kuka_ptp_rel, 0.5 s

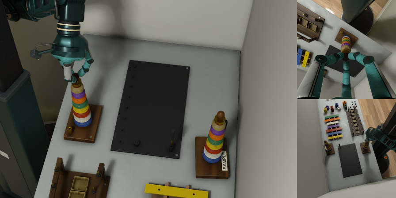R joints 94 -12 141 -38 -106 -133, 2 -216 253, 0 0 -100, 93 36 0, 14, tips 0 -17 152, 12 7 153, -14 8 153. Torso joints 831. Base. Camera -667 -820 1332, 52 28 -81, 49 -87 1

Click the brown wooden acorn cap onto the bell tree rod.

PTP_REL {A1 0.10, A2 -0.85, A3 -1.88, A4 0.49, A5 2.16, A6 1.60}
GRIP(28.3)
SET_thumb({thumb_x 0.0, thumb_y 19.3, thumb_z -14.3})
SET_index({index_x -21.7, index_y -12.9, index_z -24.3})
SET_middle({middle_x 21.8, middle_y -13.5, middle_z -23.7})
